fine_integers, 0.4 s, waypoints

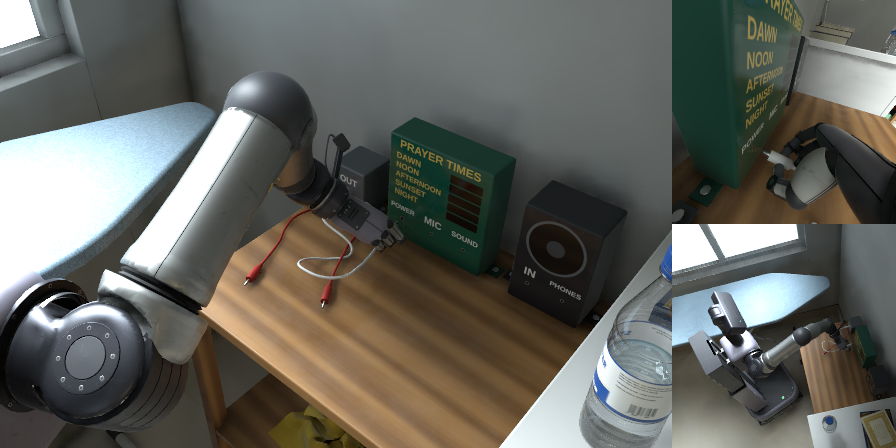R 575 -267 795, 53 -27 -81, -46 -89 0, 2, tips 14 29 90, 16 49 92, 5 37 53, -8 37 47. Base. Camera -206 -471 1473, 73 28 -63, 34 -94 -1
57538,-26693,79464,27742,-6673,9089,164,1438,2894,9027,1581,4892,9170,546,3743,5310,-841,3662,4661,0,0,0

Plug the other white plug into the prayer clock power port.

57802,-26793,79555,28102,-6987,8236,0,1517,3356,8862,1645,4451,8967,549,3746,5305,-841,3562,4761,-3,1,-1
